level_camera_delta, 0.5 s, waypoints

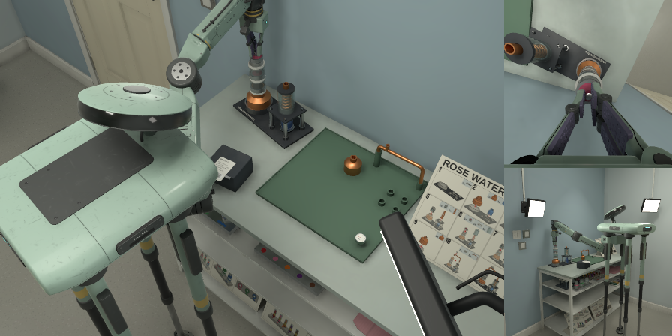R -63 1176 1583, 0 100 0, -91 0 42, 9. Base. Camera 1442, -5 75 66, 100 7 0

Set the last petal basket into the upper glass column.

R500512500500501499491 B500500500
